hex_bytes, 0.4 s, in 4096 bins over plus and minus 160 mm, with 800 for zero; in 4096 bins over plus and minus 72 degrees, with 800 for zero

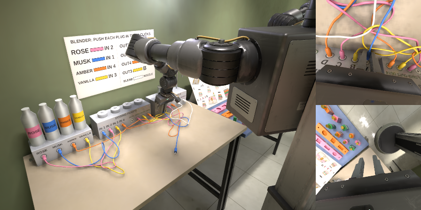R 527 342 885, 0 100 0, 22 0 -98, 26. L 15 541 990, -16 97 20, -78 0 -63, 12. Camera 590, -1 45 89, 100 2 0

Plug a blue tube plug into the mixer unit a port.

801800800800800800C2D7FC7FD812800800800FFF
